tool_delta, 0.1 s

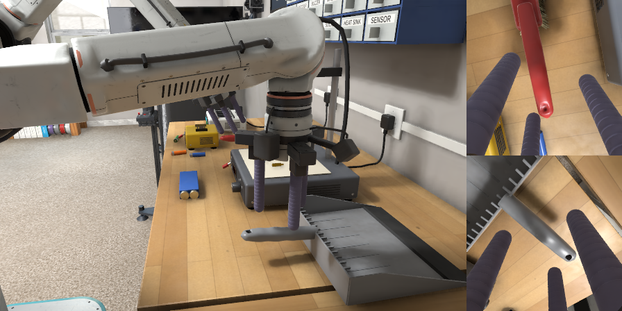R 78 258 457, 0 100 0, 18 0 -98, 66. L -5 253 954, 42 91 6, 14 0 -99, 70. Camera 357, 0 34 94, 100 1 0

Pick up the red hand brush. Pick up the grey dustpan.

R501500505 L499500506
